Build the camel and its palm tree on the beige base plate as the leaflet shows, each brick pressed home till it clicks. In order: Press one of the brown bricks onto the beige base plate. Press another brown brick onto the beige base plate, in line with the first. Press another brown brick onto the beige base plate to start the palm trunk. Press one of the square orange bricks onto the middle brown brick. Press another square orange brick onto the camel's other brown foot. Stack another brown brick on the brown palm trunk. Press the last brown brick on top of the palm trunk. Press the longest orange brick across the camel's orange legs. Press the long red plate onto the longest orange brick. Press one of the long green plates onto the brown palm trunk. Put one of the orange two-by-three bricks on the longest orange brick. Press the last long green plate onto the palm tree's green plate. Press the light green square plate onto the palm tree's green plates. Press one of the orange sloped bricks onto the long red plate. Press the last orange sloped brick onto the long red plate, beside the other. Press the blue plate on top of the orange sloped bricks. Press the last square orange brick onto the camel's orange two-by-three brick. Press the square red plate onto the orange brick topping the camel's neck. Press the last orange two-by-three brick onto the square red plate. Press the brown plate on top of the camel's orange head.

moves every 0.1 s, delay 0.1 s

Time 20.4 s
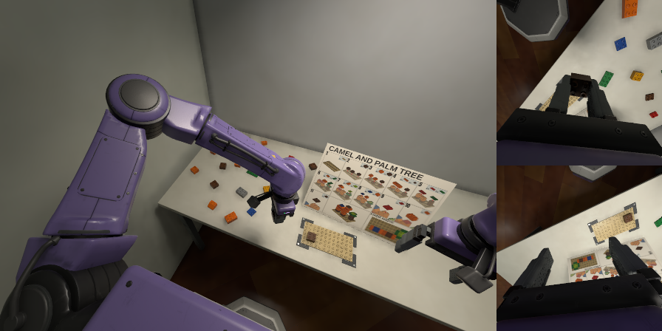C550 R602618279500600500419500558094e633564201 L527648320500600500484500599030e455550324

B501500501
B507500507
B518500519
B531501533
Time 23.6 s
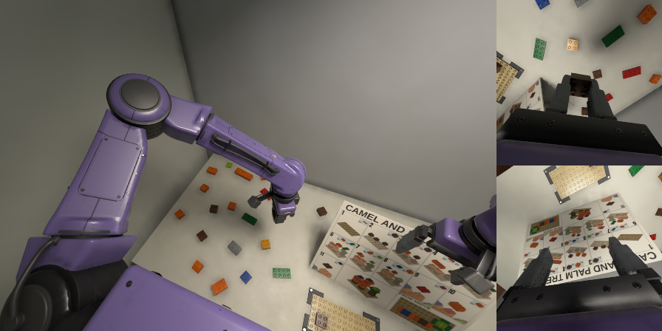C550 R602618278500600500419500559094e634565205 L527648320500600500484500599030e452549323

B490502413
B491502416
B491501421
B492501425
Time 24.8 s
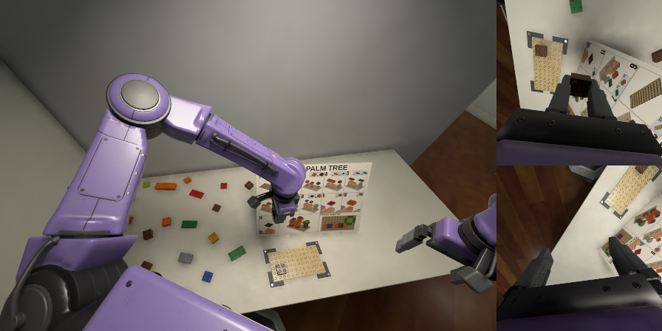C550 R602618278500600500419500559094e633564201 L527648320500600500484500599030e455549324

R499500501500499500500 L498500500
hold
hold
hold
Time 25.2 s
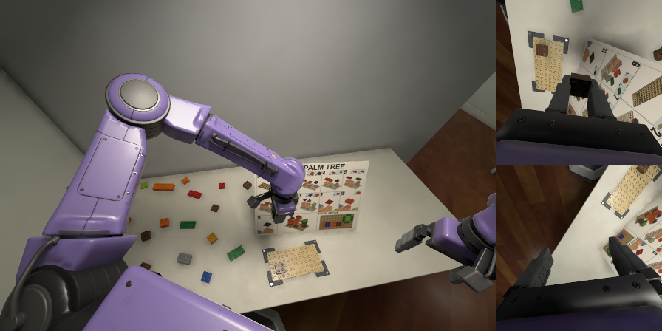C550 R602618279500600500419500558094e633564201 L526648320500600500484500599030e455549324

hold
L504501494 B500500500
L509505488
L515516480
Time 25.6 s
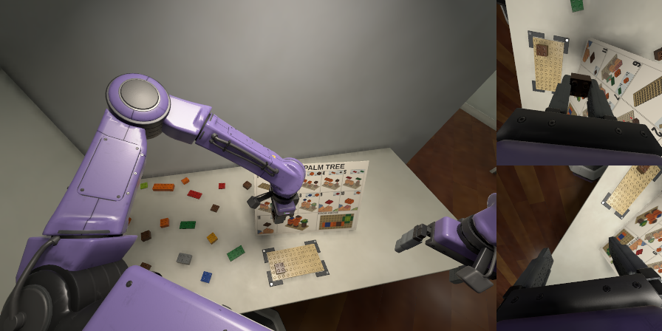C550 R602618279500600500419500558094e633564201 L527648319500600500484500599030e456549324

L520528474
L523540469500499500500e539521498
L525546467e542528497
L525550467
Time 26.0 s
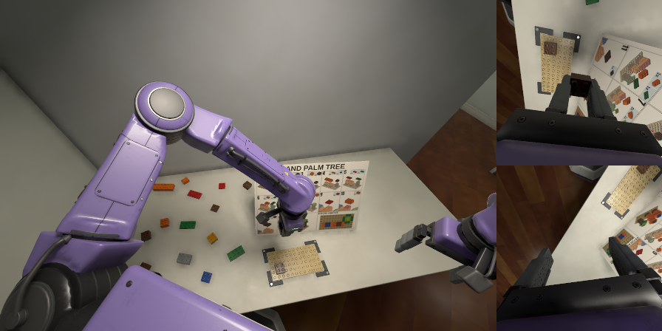C550 R602618279500600500419500558094e633564201 L534659310499600500483500599030e468555323

L524552468
L523554468
L522554470500499499500e539539486
L519549474e531539487
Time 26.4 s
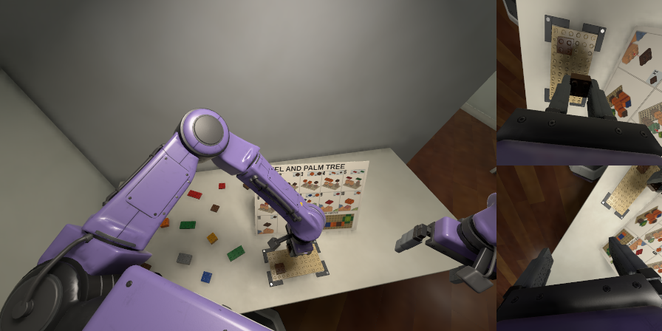C550 R602618279500600500419500558094e633564201 L542677299499600500483500599030e483566319

L516543479
L510534487
L505526493
L502515498
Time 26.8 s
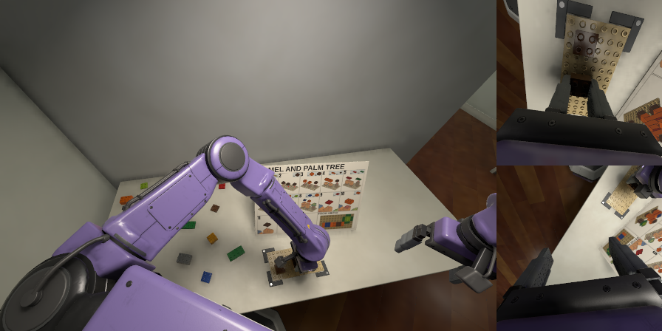C550 R602618279500600500419500558094e633564201 L546690294500600500482500598030e490577316

hold
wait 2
L499499500
L500498500
hold
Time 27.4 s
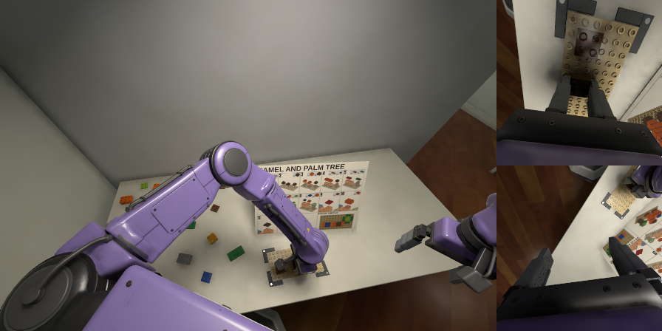C550 R602618279500600500419500558094e633564201 L547692294500600500482500598030e490578315

L501500500
L501503500
L500505500
L500509500
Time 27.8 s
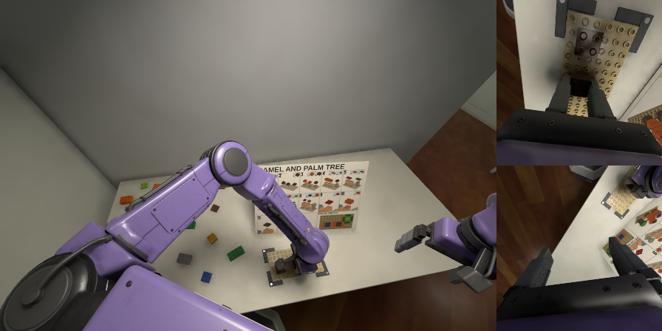C550 R602618279500600500419500558094e633564201 L547692294500600500482500598030e491578315

L499511500
hold
hold
L499504500
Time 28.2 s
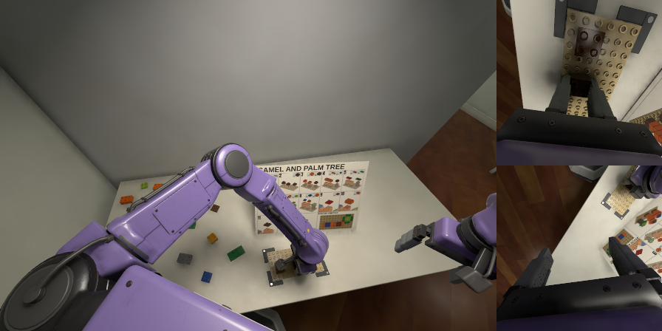C550 R602618279500600500419500558094e633564201 L547693294500600500482500598030e491579315

L499501500
L499500500
hold
hold
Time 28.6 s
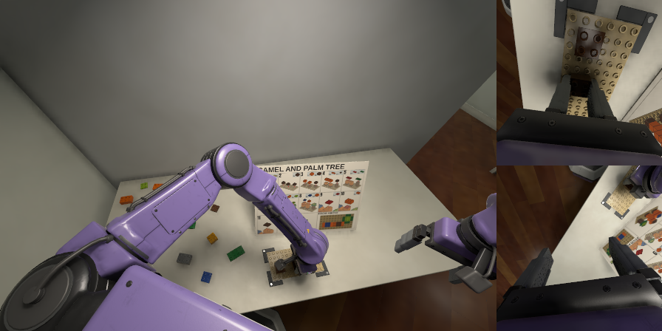C550 R602618279500600500419500558094e633564201 L547693294500600500482500598030e491579315

hold
hold
hold
L500500500500500500518
hold
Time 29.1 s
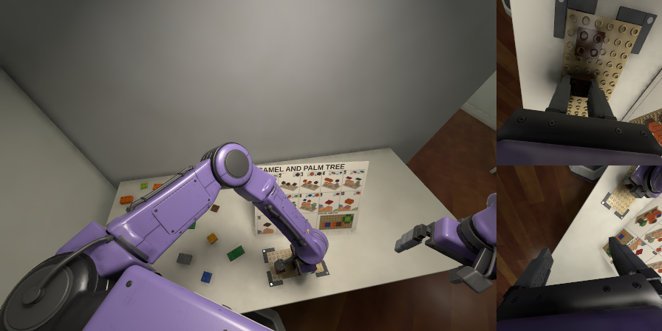C550 R602618279500600500419500558094e633564201 L547693294500600500482500598030e491579315

hold
hold
L500494499e496498503
L500483499
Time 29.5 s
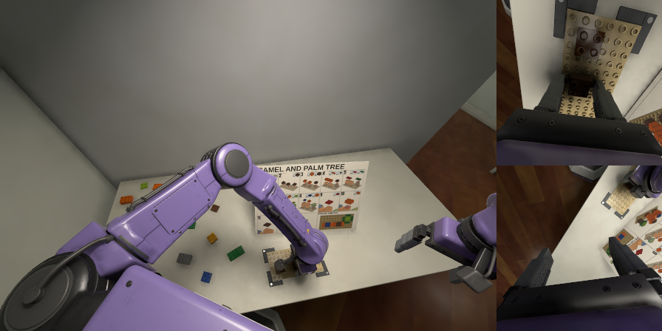C550 R602618279500600500419500558094e633564201 L547693294500600500482500598048e491579315

L492475502
L477472506
L458478510e470469517
L444485513e463472519
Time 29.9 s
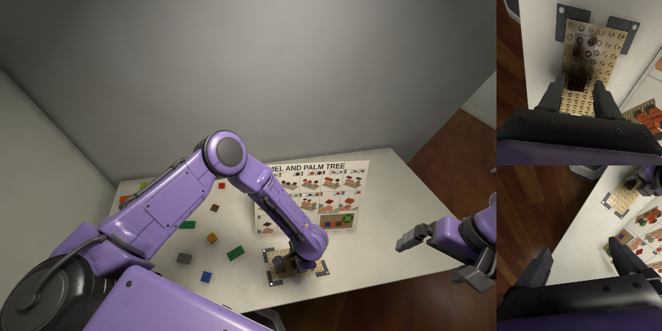C550 R602617279500600500419500558094e633564201 L541684295500600500482500598048e486570318

L435492514e456476520
L430496513e455478517
L429497511e454480514
L428498509e454482511
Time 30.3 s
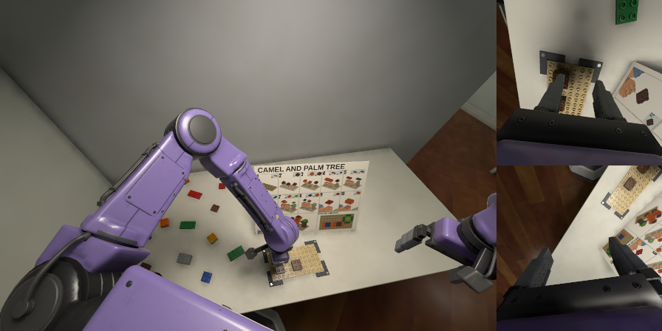C550 R602618279500600500419500558094e633564201 L519682299501600500482500598048e471563324

L429499508e450485510
L428499506e448488507
L429500505500496501500e445491505
L431500503500489501500e442495502
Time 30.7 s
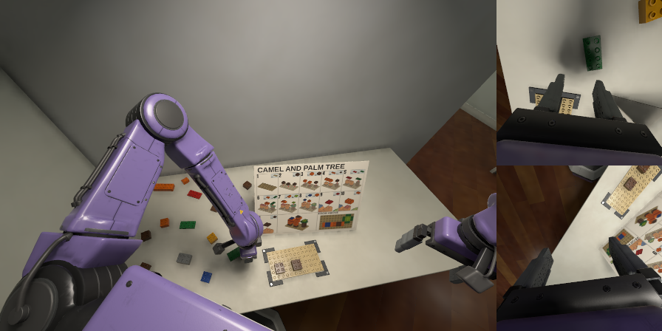C550 R602618279500600500419500558094e633564201 L496681302501600500482500598048e454558327

L433501501500482501500
L434501500500478501500
L434502498500476501500
L435502496500475500500
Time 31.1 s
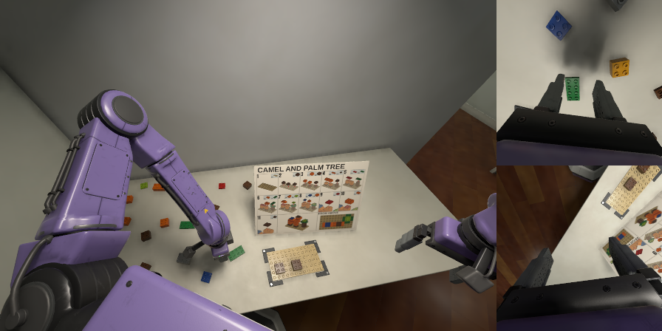C550 R602618279500600500419500558094e633564201 L474682302500600500461500592048e432557326

L435502495500475500500
L435502493500475500500
L435503492500475501500
L435504490500475501500
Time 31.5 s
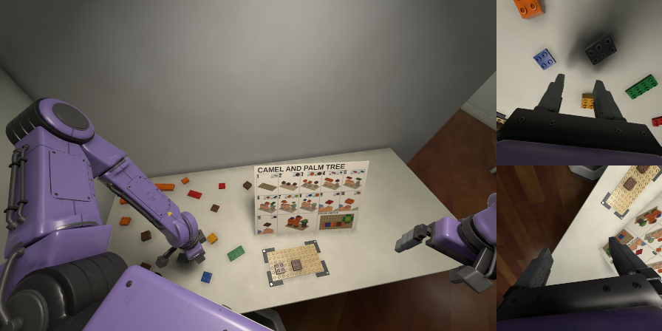C550 R602618279500600500419500558094e633564201 L453682300501600500436501577048e409557315

L435504489500476501500
L435505488500476501500
L435505487500476501500
L434506485500475501500
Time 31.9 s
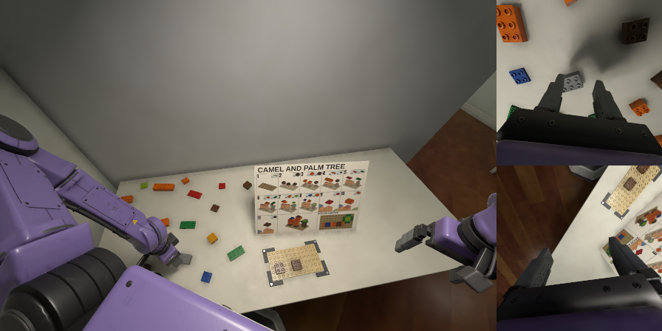C550 R602618279500600500419500558094e633564201 L432684296501600500418501557048e396553303

L438507485500476501500
L445508485500479501500
L457510488500484501500
L471512492500490501500
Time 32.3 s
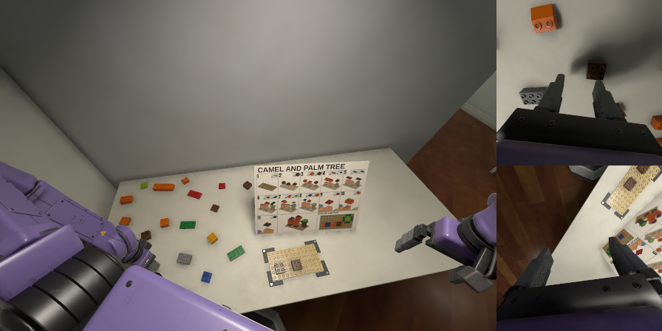C550 R602618279500600500419500558094e633564201 L413686291501600500406501534048e390551294

L484511496500494501500
hold
hold
hold
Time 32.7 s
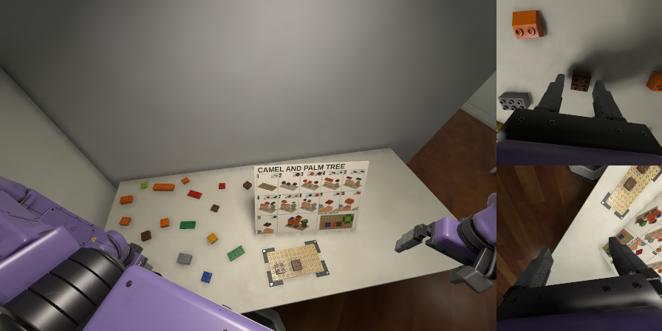C550 R602618279500600500419500558094e633564201 L409689290500600500404500529048e388553292

L500500500
hold
L500501500
L499506502
L498512503
L498515503
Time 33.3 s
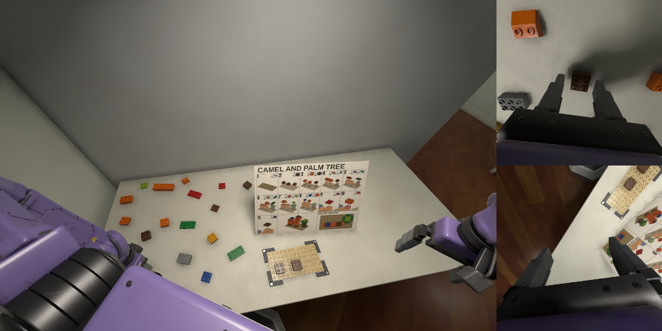C550 R602618279500600500419500558094e633564201 L409690290500600500404500529048e388555293

L499514501
L500510501
L500505500
hold
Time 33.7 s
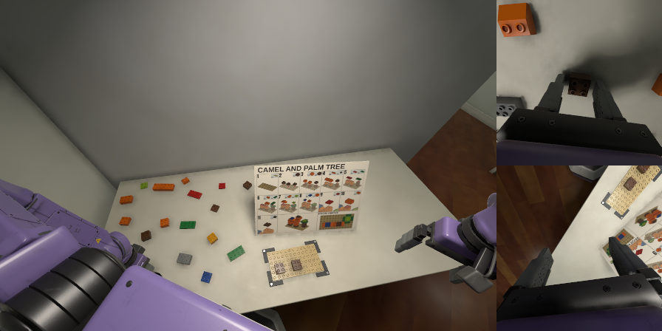C550 R602618279500600500419500558094e633564201 L409694291500600500404500529048e387558292

hold
L500500500500499500460
L500500500500499500460
L500500500500500500460
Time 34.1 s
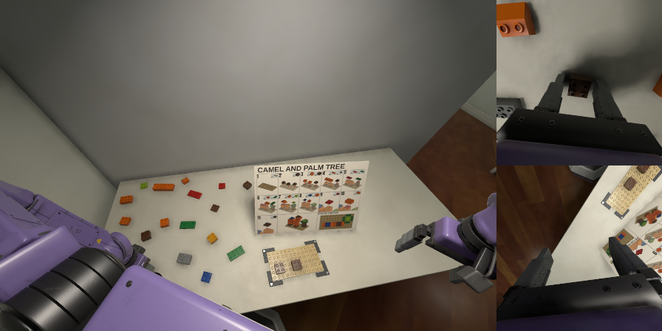C550 R602618279500600500419500558094e633564201 L409695291500600500404500529030e386559292

L500500500500500500490
L501498501500500500490
L503492506500501500490
L507485512500502500500e513484512
L520481520500505500500
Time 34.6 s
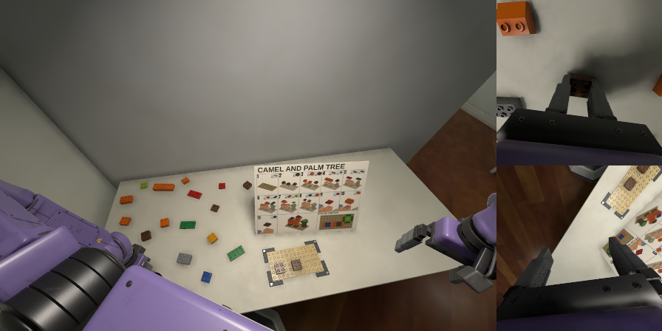C550 R602618279500600500419500558094e633564201 L409694292500600500404500529030e388557294

L534481524499507500500
L551483524499511500500
L560485521500513500500
L566487516500514499500
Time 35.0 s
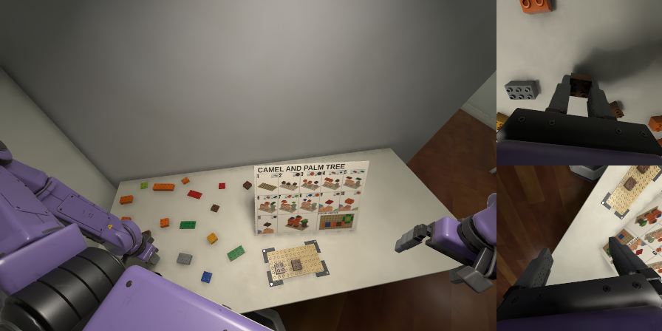C550 R602618279500600500419500558094e633564201 L418688299500600500407500536030e393553300

L568489513500514499500e520510525
L569490510500514499500e525513529
L570491509500514499500e533513533
L571492508500514499500
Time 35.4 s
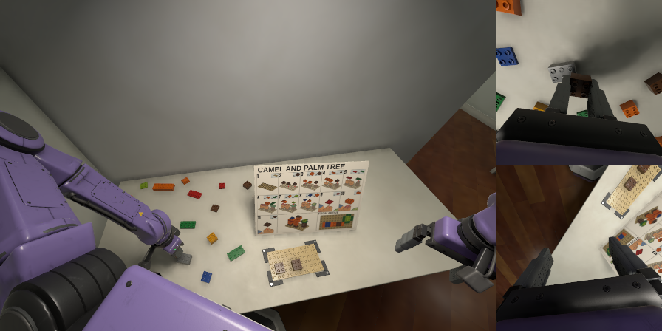C550 R602618279500600500419500558094e633564201 L442684304499600500414500552030e403556311

L571493506500515499500
L572494505500515499500
L572494503500515499500
L572495503500514499500
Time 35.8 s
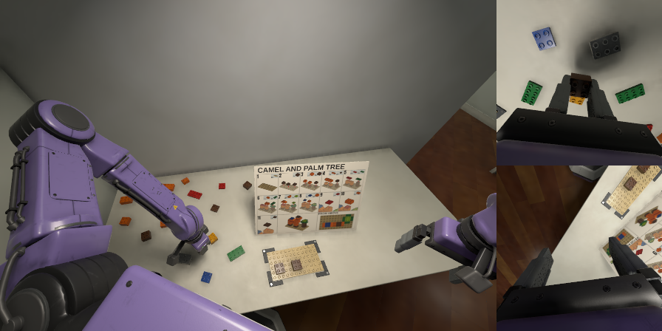C550 R602618279500600500419500558094e633564201 L465682306499600500424499565030e422559323

L572495502500514499500
L572496502500514499500e566503510
L572496501501515499500e560504506
L572497501501515499500
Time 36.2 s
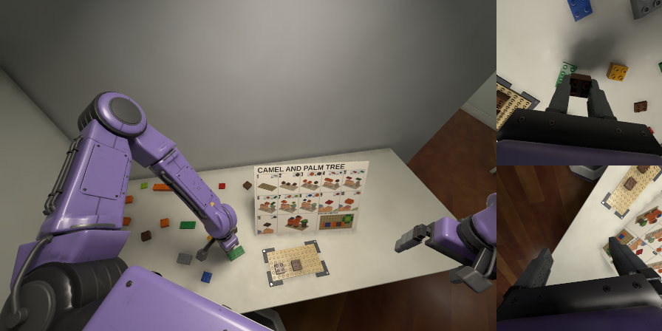C550 R602618279500600500419500558094e633564201 L486681306499600500434500575030e440559327

L571498500500515499500
L572499500500514499500e552511496
L571499499500514499500e547514494
L571500499500514499500e545519492
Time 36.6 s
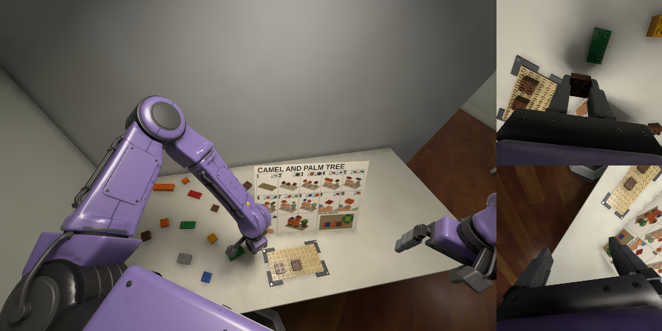C550 R602618279500600500419500558094e633564201 L512680306499600500450500586030e463563327

L571501499500514499500e543521490
L571502499500514499500e543523487
L571504498501514499500e543527484
L570506498501515499500e543531481
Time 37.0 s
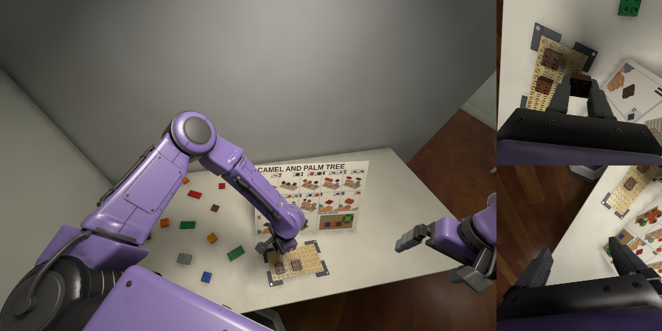C550 R602618279500600500419500558094e633564201 L536680306499600499464500593030e478571323

L568509498501514499500e541533477
L556516499501512499500e537534476
L542522499501508499500e527532478
L523524500501505499500
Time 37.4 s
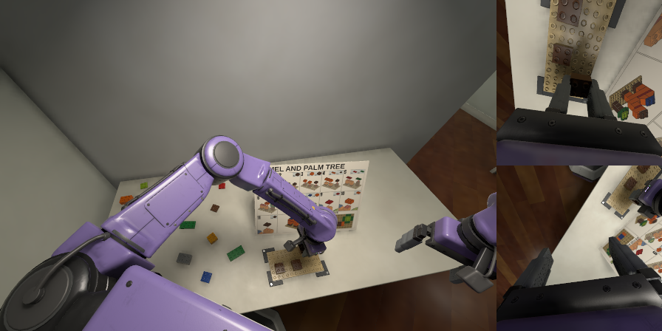C550 R602617279500600500419500558094e633564201 L557684304499600499479501598030e490582315

L510522501
L502515503
hold
hold
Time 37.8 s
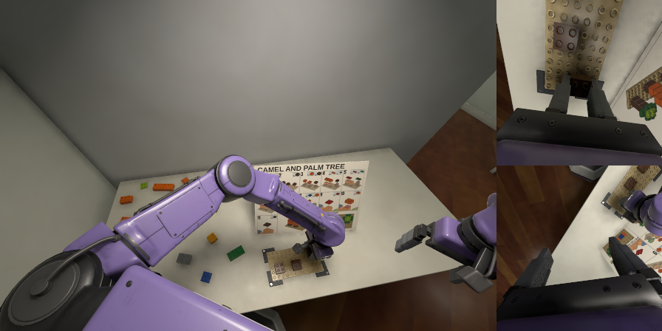C550 R602618279500600500419500558094e633564201 L561690304500600500482500598030e493587312

hold
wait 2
L500502500
L501504500
L501506500
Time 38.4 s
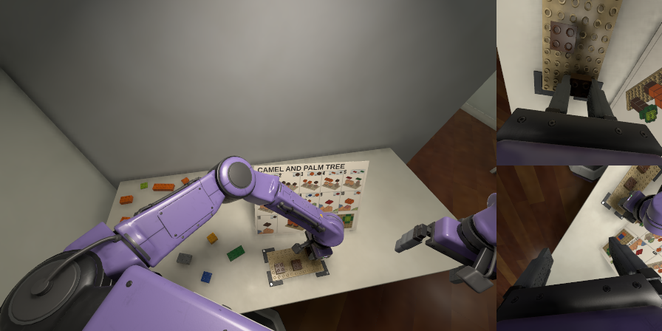C550 R602618279500600500419500558094e633564201 L561691305500600500482500598030e493588312

L500507500
L500509500
L499511500
L499511500
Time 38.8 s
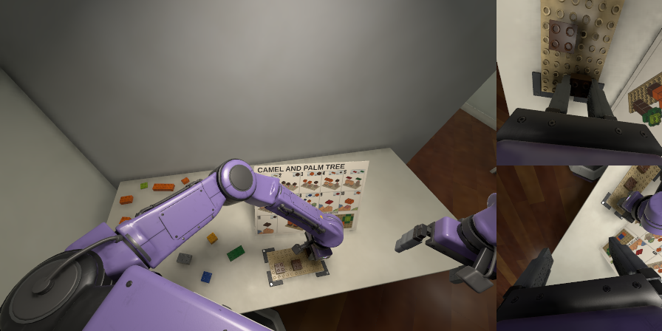C550 R602618279500600500419500558094e633564201 L561693305500600500482500598030e494589312

L499508500
L499504500
L499501500
hold
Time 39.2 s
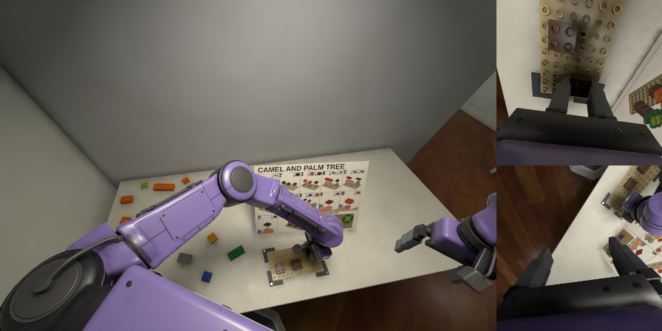C550 R602618279500600500419500558094e633564201 L562693305500600500482500598030e494589312

L499500500
hold
hold
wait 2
L500500500500500500518
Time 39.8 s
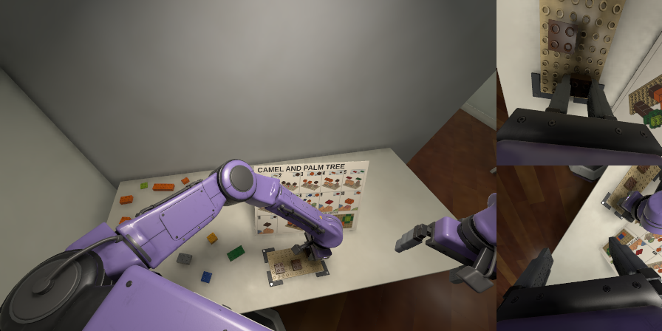C550 R602618279500600500419500558094e633564201 L561693305500600500482500598030e494589311

hold
hold
hold
L500494500
L500483500e497489505
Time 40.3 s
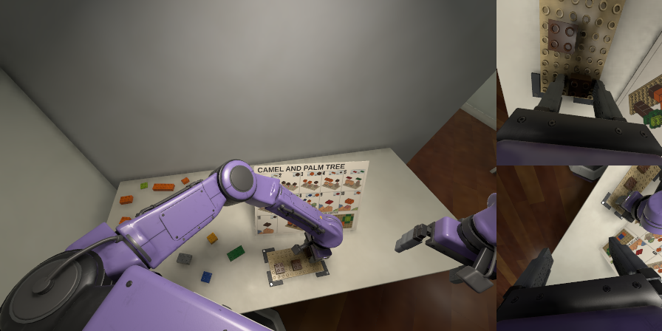C550 R602618279500600500419500558094e633564201 L561693304500600500482500598048e494589311

L491474500e490478512
L476471499500499500500e481471519
L457477498e471467524
Re500499499 L442484498e463466526
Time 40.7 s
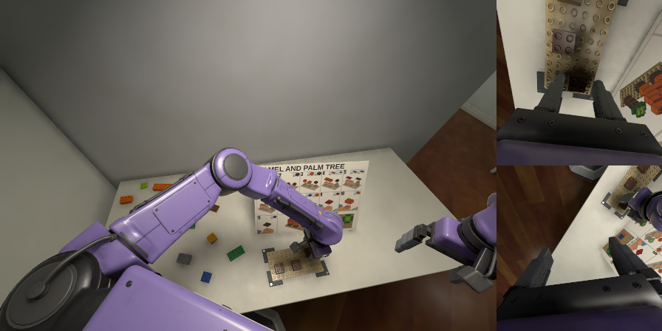C550 R602618279500600500419500558094e633564201 L557686304500600500482500598048e491583315

L432491499500499500500e459470524
L427495500e454471522
L425497501499498501500e452474519
L425498502e451478516
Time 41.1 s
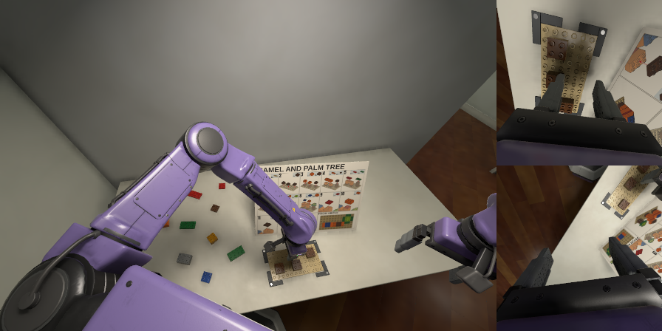C550 R602618279500600500419500558094e633563201 L536682304501600501481499598048e478572323

L425498504499498501500e448481513
L425499506e446484510
L425500507e443485507
L426500509500499501500e443488503
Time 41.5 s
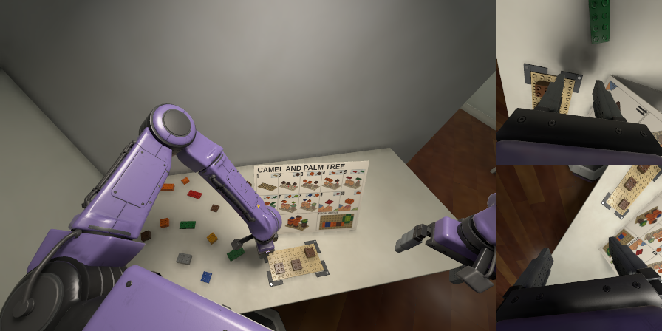C550 R602618279500600500419500558094e633563201 L509681306501600500479500598048e456564328

L426501510500499501500e440490499
L427501512500498501500e435490495
L427502513e434491490
L427502515e434491484
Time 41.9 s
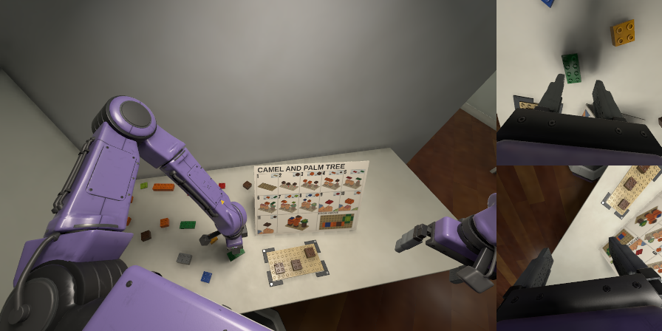C550 R602618279500600500419500558094e633563201 L485682310501600500477500597048e435561327

L427503516500499501500e436491479
L428503518500498501500e438490474
L429503519
L429504521
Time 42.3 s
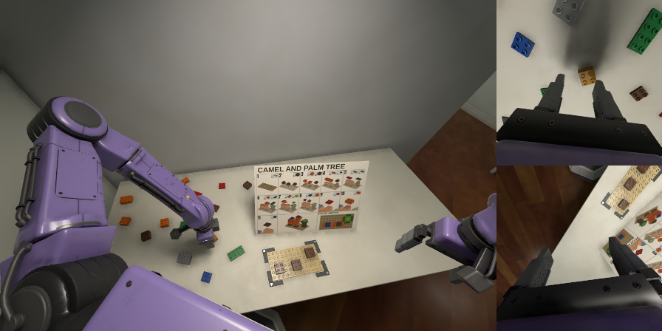C550 R602618279500600500419500558094e633563201 L461682315501600500476500597048e414558319

L429504523500499501500
L429505525
L430505527500498501500e485487483
L430507528e488491487
